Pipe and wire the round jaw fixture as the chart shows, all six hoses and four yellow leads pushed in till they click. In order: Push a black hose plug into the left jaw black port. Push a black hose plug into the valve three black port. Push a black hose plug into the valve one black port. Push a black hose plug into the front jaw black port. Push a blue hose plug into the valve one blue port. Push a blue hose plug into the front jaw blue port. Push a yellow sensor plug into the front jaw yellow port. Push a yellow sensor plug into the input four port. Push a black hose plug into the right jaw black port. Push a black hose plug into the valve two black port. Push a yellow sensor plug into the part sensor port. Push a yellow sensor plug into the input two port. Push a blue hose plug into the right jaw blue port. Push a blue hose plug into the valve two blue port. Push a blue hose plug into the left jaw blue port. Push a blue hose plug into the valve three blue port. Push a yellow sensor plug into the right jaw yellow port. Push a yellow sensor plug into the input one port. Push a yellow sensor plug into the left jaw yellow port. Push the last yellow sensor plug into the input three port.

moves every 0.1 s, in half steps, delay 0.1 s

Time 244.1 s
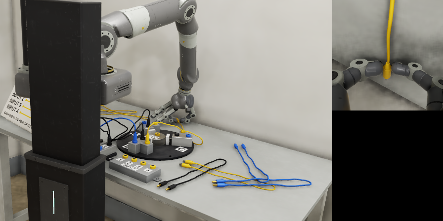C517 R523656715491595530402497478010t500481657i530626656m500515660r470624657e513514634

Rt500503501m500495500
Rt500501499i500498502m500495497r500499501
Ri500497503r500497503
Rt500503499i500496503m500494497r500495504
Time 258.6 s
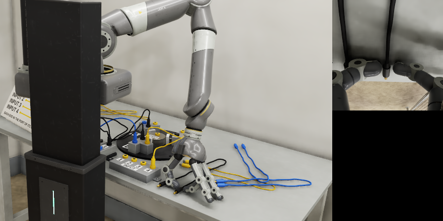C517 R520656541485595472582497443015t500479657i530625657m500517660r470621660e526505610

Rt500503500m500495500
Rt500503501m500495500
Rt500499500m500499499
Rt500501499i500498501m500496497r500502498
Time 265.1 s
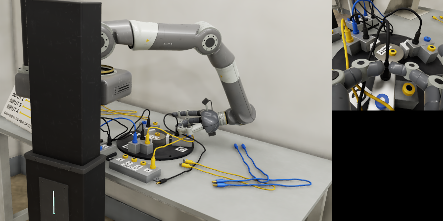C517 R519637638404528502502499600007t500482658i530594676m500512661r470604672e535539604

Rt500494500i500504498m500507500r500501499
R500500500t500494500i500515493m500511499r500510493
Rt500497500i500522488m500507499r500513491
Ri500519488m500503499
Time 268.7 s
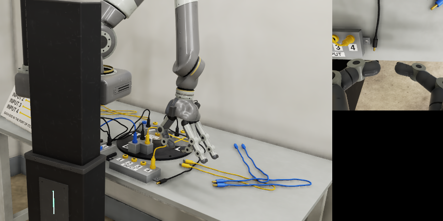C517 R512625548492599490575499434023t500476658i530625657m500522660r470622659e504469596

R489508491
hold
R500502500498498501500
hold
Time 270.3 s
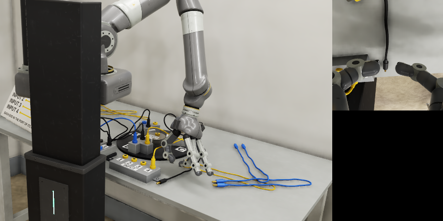C517 R516643564479595476570497429024t500475658i530625657m500523660r470622659e510491623

R502500499
R498508501
R498528501
R502544499
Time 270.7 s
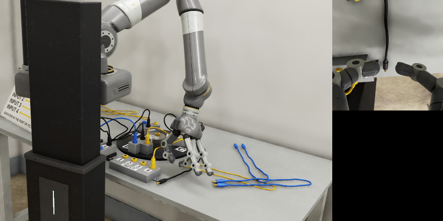C517 R516645564479595476570497429024t500475658i530625657m500523660r470622659e512493622

R502550499
R500546500
R498534501
R501520502
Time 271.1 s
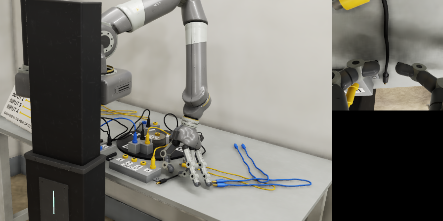C517 R516655564479595476570497429024t500475658i530625657m500523660r470622659e518501620

R500508500
Rt500504501m500495500r500502498
hold
Rm500495500
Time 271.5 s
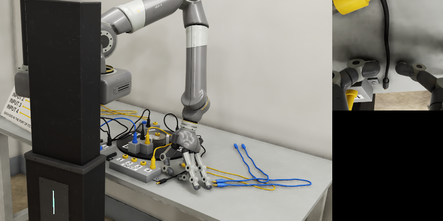C517 R516656564479595476570497429020t500477657i530626656m500521660r470622659e518501619

Rt500503501m500495500
Rm500495500
Rt500502501m500495500
Rt500503501m500495500
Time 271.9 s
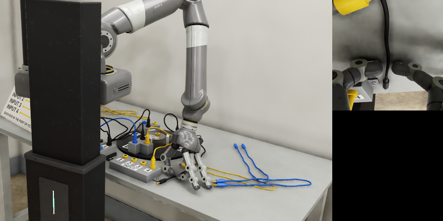C517 R516656564479595476570497428011t500481657i530626656m500515660r470621660e518501619

Rt500503501m500495500
Rt500503501m500495500
Rt500503501m500495500
Rt500503501m500495500
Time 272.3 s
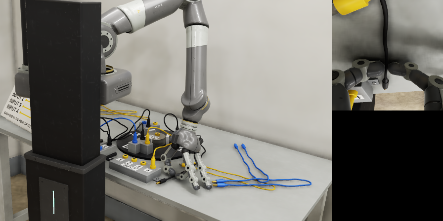C517 R516657564479595476570497428002t500484657i530626656m500509660r470621660e518501619

Rt500504501m500495500
Rm500495500
Rt500501499m500496498
Rt500508495i500496503m500486491r500500499
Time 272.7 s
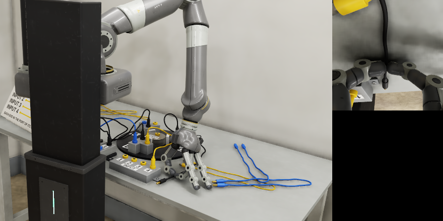C517 R516656564479595476570497428000t500485658i530625656m500508661r470621660e518501619

Rt500514491i500493506m500477483r500497503
Rt500517490m500473480r500494505
Ri500493506m500474481r500493505
Ri500493506r500493505
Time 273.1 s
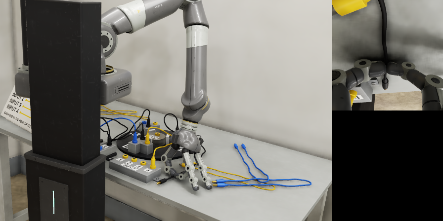C517 R516657564480595475570496429000t500486657i530624657m500506660r470617664e518501619

Ri500493506r500494504
Ri500493506r500493504
R501496502498500501500i500493506r500493504
R505474503492502494500r500493504
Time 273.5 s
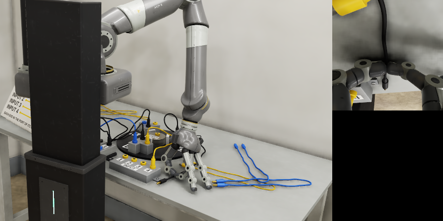C517 R516656564480595475570496429000t500486657i530623658m500506660r470608670e518501620

R519462510489508491500i500492506m500473480r500493504
R548476522492516494500t500517489i500492506r500493503
R565500528496520498500i500492506
R555522524498516501500i500492505r500496502
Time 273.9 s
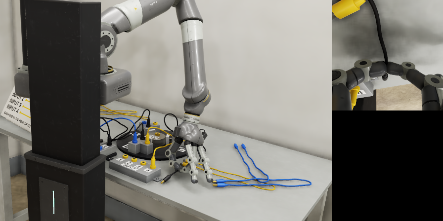C517 R523651567483594471563488423000t500486657i530613666m500506660r470599674e510503632

R533528514500510500500i500492505r500496502
R512516505i500493504
R504508505
hold
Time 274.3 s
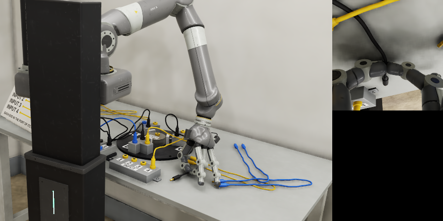C517 R529655570482594471557486419000t500487657i530611668m500506660r470595676e510508635

hold
R500504503504498505500i500492505
Rt500516490i500494504m500475481r500502499
Rt500508494i500501500m500487489r500512494
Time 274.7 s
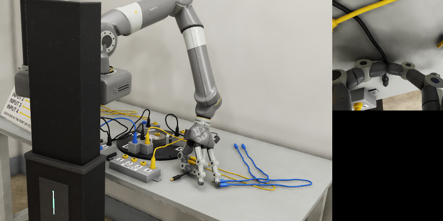C517 R529655570482594471556485419000t500487657i530611668m500506660r470594677e510508635

Rt500496499i500505496m500506498r500517491
Rt500490501i500506495m500515500r500521487
Rt500489501i500506495m500516500r500516489
Rt500491501i500508493m500513501r500514489
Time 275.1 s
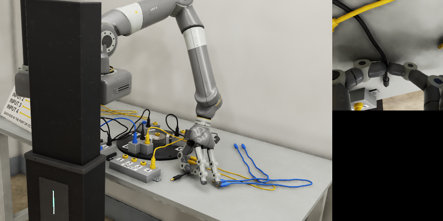C517 R529655570481594471557486419010t500482657i530614666m500515659r470613666e510508635

Rt500496500i500509492m500505500
Rt500499500i500509492m500500501
Ri500509492m500499500
Ri500506495m500499500r500501499
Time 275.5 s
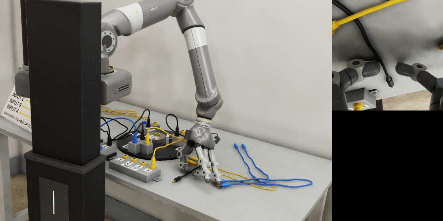C517 R529655570481594472557487419023t500476657i530620662m500522660r470624658e511508634

Ri500507493
Ri500504497
Ri500502498
R500490500i500501499
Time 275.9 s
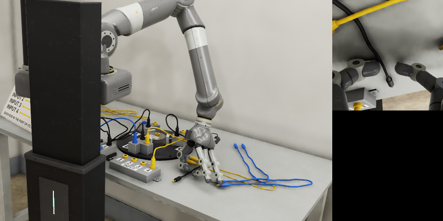C517 R529655570480594472557488419023t500476658i530625657m500522660r470624657e511508634

R500464500
R499434496
R492406488504500499500
R483398478510500496500
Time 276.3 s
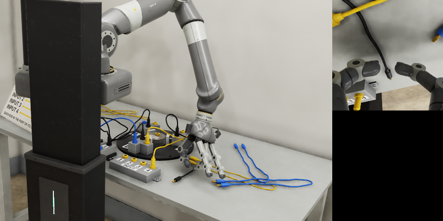C517 R529645569481594473558488419023t500476658i530625657m500522660r470624657e505496633

R470408463516500497500
R462430459519502497500
R463462482516506494500
R472484501510506494500
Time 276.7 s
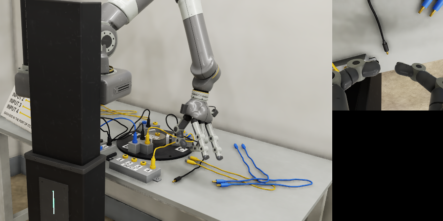C517 R523627563485598485556496418023t500476658i530625657m500522660r470624657e500475616

R484496506
hold
hold
hold
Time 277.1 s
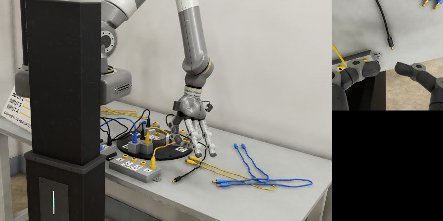C517 R520626564487598488555497417023t500476658i530625657m500522660r470624657e500473614

R499514498497490503500
R499528496492478507500
R505542493486466512500
R508550493486460515500
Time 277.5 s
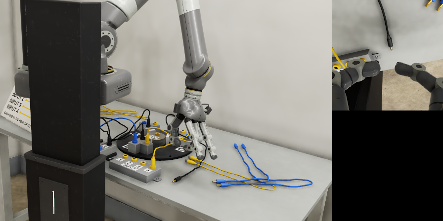C517 R520630563485597482564496423023t500476658i530625657m500522660r470624657e503480619

R505560493492470512500
R502564496497486505500
R500542497498494501500
hold
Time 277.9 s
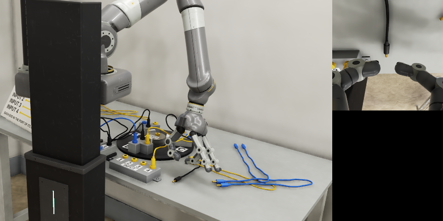C517 R521643561481595474578498437023t500476658i530625657m500522660r470624657e511492622

hold
hold
R499522498
R496542498
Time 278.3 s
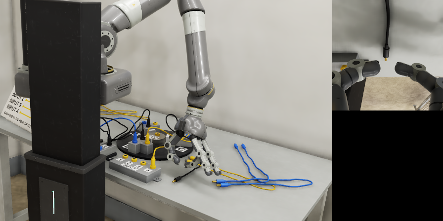C517 R521644561482595474578497438023t500476658i530625657m500522660r470624657e512492621

R496550498
R500548500
R500538500
R500524500
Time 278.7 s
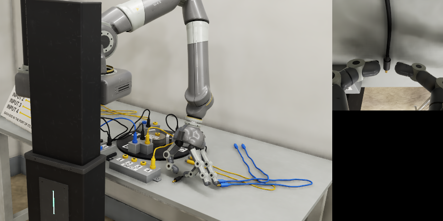C517 R520655561481595473578498437023t500476658i530625657m500522660r470624657e519500619

R500512500
hold
Rt500504501m500495500
R500504500
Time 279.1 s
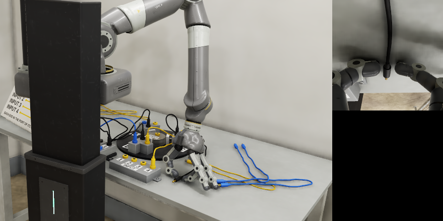C517 R520657561482595473578497437022t500476657i530626656m500522660r470624657e519501618

hold
Rt500503501m500495500
hold
Rt500502501m500496500
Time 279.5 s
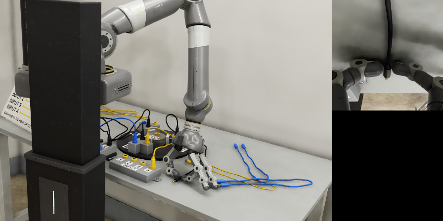C517 R520657561482595474578497437012t500481657i530626656m500516660r470624657e519501617

Rt500503501m500495500
Rm500500501
Rt500501500i500498502m500496498r500499501
Ri500496504r500497503
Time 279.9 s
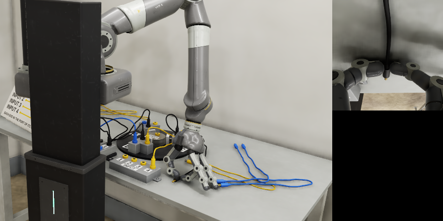C517 R520656561482595474578497437008t500482657i530626656m500513660r470624657e519501617

Rt500502499m500494497r500495504
Ri500495504m500495498r500495504
Ri500495504r500497502
Ri500495504r500497502
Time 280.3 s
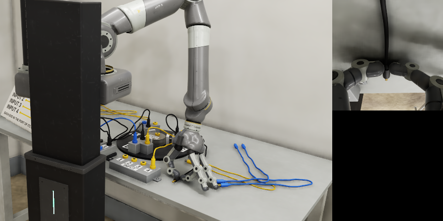C517 R520657561483595473578497437006t500482657i530625657m500512659r470619661e519501617

Rt500503499i500493506m500495498r500497502
R500482500t500504499m500494497r500497503
R500442503501498502500i500493506m500493497r500497502
R502404511506492500500t500505498i500492506m500492496r500497503
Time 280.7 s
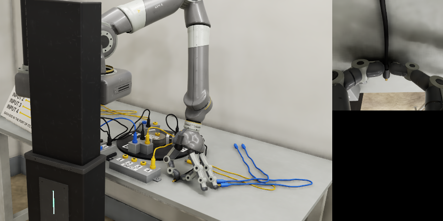C517 R520653561482595473578497438006t500483657i530620661m500512659r470617664e516496619

R504384523509484498500t500506498i500493505m500491496r500496502e414400511
R507382536511474498500t500506497i500493505m500490495r500496503e400398507
R511392552517466498500t500507497m500489495r500499501e400398483
R513406560523458499500t500507496m500489494r500498501e411406458
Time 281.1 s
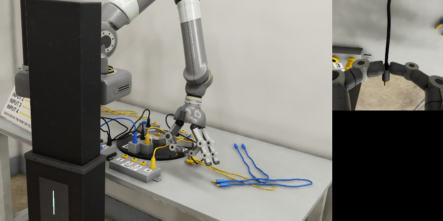C517 R522629568489597479587499450004t500483657i530612667m500511660r470612667e495472617

R515424566525452502500t500508496i500498501m500488493r500499501
R518440572527450503500m500487493r500500499
R518456575529450506500t500509495i500498501m500486492r500499501
R512464572531450508500
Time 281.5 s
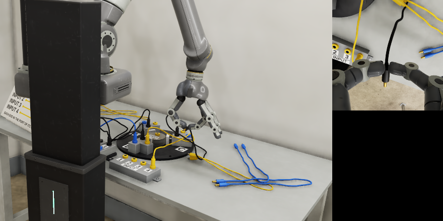C517 R525613583493600495599506485004t500484658i530610668m500511660r470611667e483458605

R505468570532452509500i500498501m500485491r500496502
R495472571532454512500t500510494m500484490r500499500
R484474570533454514500i500498502r500499500
R470476566537456515500t500511494i500498502m500483490r500498501
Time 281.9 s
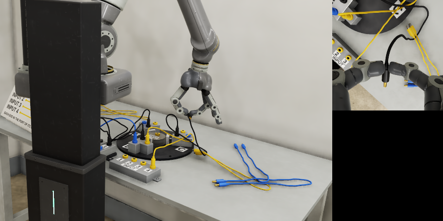C517 R525607599484598514596512524004t500484658i530608669m500511660r470609669e484456597

R458478561539460517500t500511493i500497502m500482489r500496502
R446480557538462520500
R435484557538462525500t500511494i500498501m500483489r500497502
R423488551539464530500i500498501m500482489r500497502
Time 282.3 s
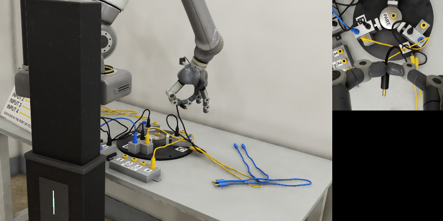C517 R514602613465588532582513556000t500486656i530605671m500507659r470605671e488457593

R412490548540466531500t500512494i500498501m500482488
R402492543539468532500t500513493i500497501m500480487r500497502
R394496540537470537500
R386500536534472539500t500514492i500498501m500478485r500497501
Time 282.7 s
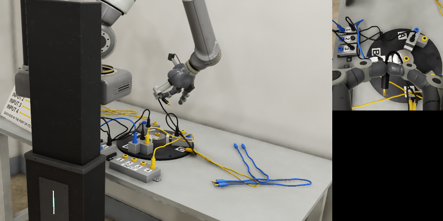C517 R494599623438567541561510578000t500487657i530602673m500507660r470602673e499464593

R380504533533474540500e572568522
R376512526530476540500t500515491i500498502m500476483r500498501e577582528
R376524513526482536500e579596524
R383540491519494528500t500516490i500497502m500475482r500498501e578602514
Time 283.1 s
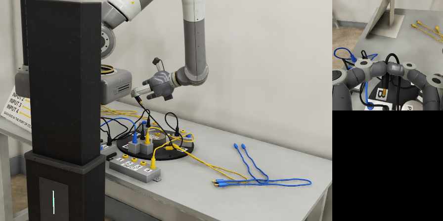C517 R467601630415536538542505590000t500487658i530601674m500508660r470600674e515481598

R396558463512510516500t500517489m500474481r500497501e576604492
R413574446504522505500
R432588443499528496500i500498500m500473480r500498501
R452590451496524493500
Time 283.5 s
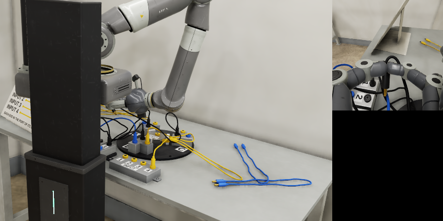C517 R446615622416523549551502586000t500488658i530598675m500508660r470597675e532507591

R470582468495514494500i500498501r500498501
R486566483496506495500
R495534494
hold
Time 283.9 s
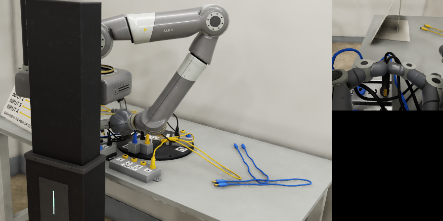C517 R440631616422527557559502580000t500488658i530596676m500508660r470595676e538524583

hold
hold
hold
hold
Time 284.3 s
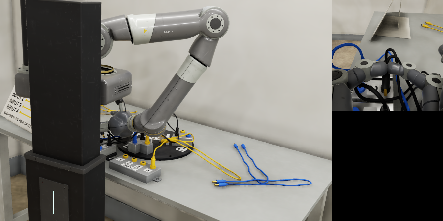C517 R440631616422528556559502581000t500488658i530596676m500508660r470595676e538523584

R494500505506496510500
R487502509512492516500e504548520
R485502510511492519500e504554517
R485500510511492519500e503552513
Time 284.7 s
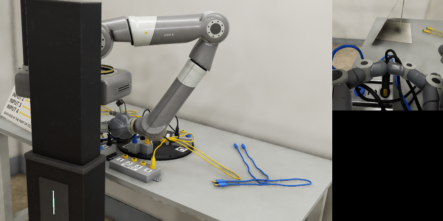C517 R439631617418519554556501583000t500488658i530596676m500508660r470595676e539529586

R488500505509494513500e504534507
hold
hold
hold
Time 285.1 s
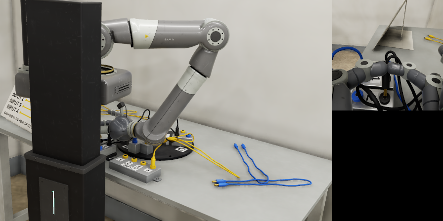C517 R437631618417513554554500584000t500488658i530596676m500508661r470595676e539533586

hold
R498502501
R498506501
R495508504
R493510504
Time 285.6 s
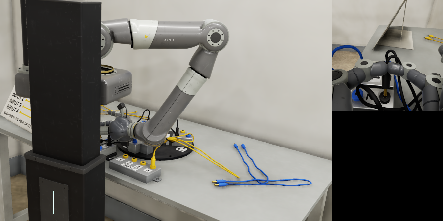C517 R438632618417513554554500584000t500488658i530596676m500508661r470595676e539535586

R493510504
R494508505
R497506503
R500504500
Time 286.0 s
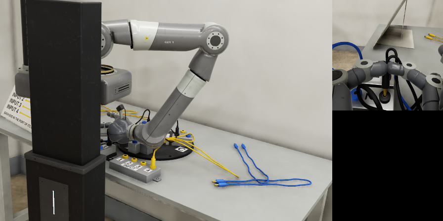C517 R437634618417513554554500584000t500488658i530596676m500508661r470595676e539537586

R509500495
R515496490
R521498487500498503500
R525502486
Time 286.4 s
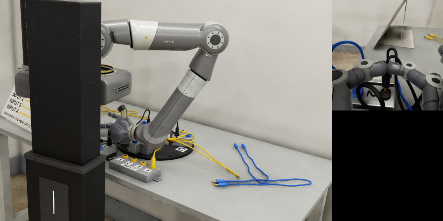C517 R439633617416512553554501584000t500488658i530596676m500507661r470595676e539536585

R524506487t500516489i500499500m500474481
R523508490t500514491i500501499m500477484r500502499
R520512493t500512492i500504498m500480487r500504498
R513516497t500510494i500507497m500484490r500507497
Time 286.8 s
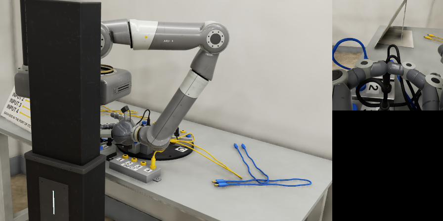C517 R442633615416511553554501584000t500488659i530596676m500507661r470596675e540536584

R510516499t500508495i500508496m500487492r500509496
R510518499t500506497i500509495m500491495r500510495
Rt500505497i500510494m500493496r500510494
Ri500509494m500492495r500509494
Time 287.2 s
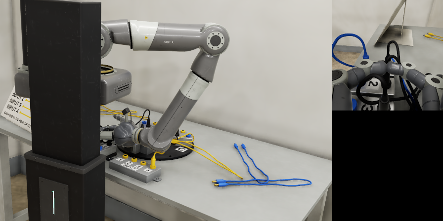C517 R442635615416512554554501584000t500487659i530607670m500507661r470606670e540537583

hold
Rt500506496i500504497m500490494r500504497
hold
R506504500t500502497i500504497m500496496r500505497
R506502500t500495499i500508494m500506498r500509494
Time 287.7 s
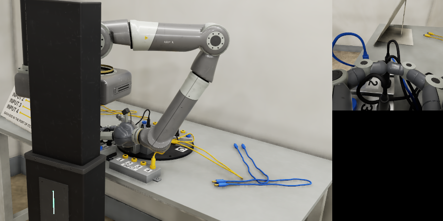C517 R442635615416512554554501584000t500487659i530613666m500507661r470612666e540536583

Rt500490499i500510492m500514499r500511492
R504500499t500489500i500508493m500514500r500509493
Rt500490500i500505496m500513501r500506495
R504500502t500493500m500510501r500504496
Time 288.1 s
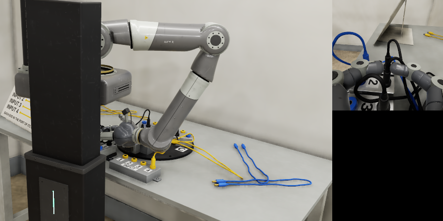C517 R442635614416512553554501584016t500478658i530623658m500518659r470623658e540536583

Rt500498500m500508501
Rt500501500r500502498
R504496502m500505501r500503496
R504472502m500504501
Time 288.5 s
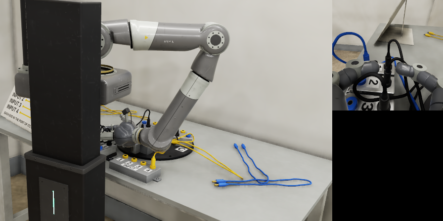C517 R442635614416512553554501584025t500475658i530625657m500524659r470625657e540536583

R505444503t500499500m500505501e494442511
R505422506498498501500m500504501r500505494e486414517
R503416513497494497500m500498500r500506493e477390528
R499428535491486489500m500496500r500506494
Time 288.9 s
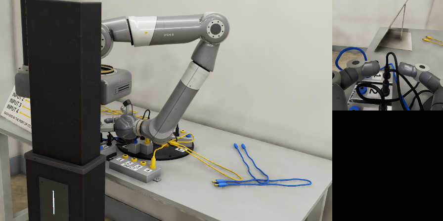C517 R443622615416513553553502585030t500475658i530625657m500528660r470623658e537518587

R496444559484478482500r500504496
R494458575482472476500r500503497e407364600
R493472586481468472500r500502498e397376579
R491486593481468466500r500502498e398396557
